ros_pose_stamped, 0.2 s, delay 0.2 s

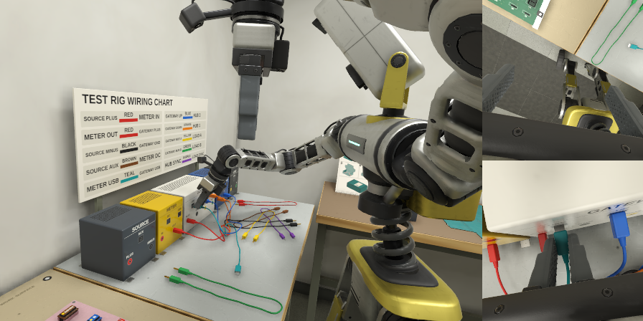R 514 -280 99, 46 -14 -88, -27 -96 0, 15. L 343 242 423, 0 0 -100, 0 -100 0, 110. Base. Camera 329 635 453, 5 -98 -20, -100 -7 6
right_pose: {position: {x: 0.5138, y: -0.2798, z: 0.0993}, orientation: {x: 0.959, y: -0.133, z: 0.247, w: 0.036}}
right_gripper: {position: 0.0149}
left_pose: {position: {x: 0.3425, y: 0.2418, z: 0.4230}, orientation: {x: 1.000, y: 0.000, z: 0.001, w: 0.000}}
left_gripper: {position: 0.1100}
base: {forward: 0.0000, left: 0.0000, turn_left: 0.000}

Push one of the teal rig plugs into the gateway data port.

right_pose: {position: {x: 0.5150, y: -0.2802, z: 0.0983}, orientation: {x: 0.959, y: -0.133, z: 0.246, w: 0.036}}
right_gripper: {position: 0.0000}
left_pose: {position: {x: 0.3435, y: 0.2416, z: 0.4227}, orientation: {x: 1.000, y: 0.000, z: 0.000, w: 0.000}}
base: {forward: 0.0003, left: 0.0000, turn_left: 0.000}
